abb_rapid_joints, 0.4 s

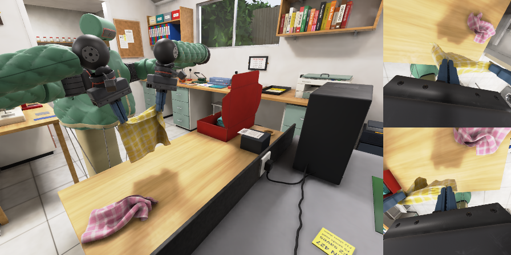R joints 94 82 -77 125 -74 90 -114, 578 -422 274, 8 23 -97, -36 -90 -24, 2. L joints 102 7 -89 96 107 -78 67, 633 -281 274, -9 -23 -97, -35 -90 24, 2. Torso joints 577. Base. Camera 1003 -838 468, -36 85 -39, 92 38 -2
T_ROB_R: MoveAbsJ [94.0,82.4,-77.4,125.2,-74.3,90.4,-113.9], vmax, fine, tool0;
T_ROB_R: g_MoveTo 2.0;
T_ROB_L: MoveAbsJ [102.0,6.9,-88.6,95.9,107.0,-78.3,67.5], vmax, fine, tool0;
T_ROB_L: g_MoveTo 2.2;
Set_torso [577.4];
Set_base [0.0,0.0,0.0];

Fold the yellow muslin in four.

T_ROB_R: MoveAbsJ [95.1,74.4,-78.7,120.1,-75.6,90.1,-111.0], vmax, fine, tool0;
T_ROB_R: g_MoveTo 2.9;
T_ROB_L: MoveAbsJ [101.8,10.1,-88.6,92.2,108.1,-80.5,60.7], vmax, fine, tool0;
T_ROB_L: g_MoveTo 3.7;
Set_torso [575.9];
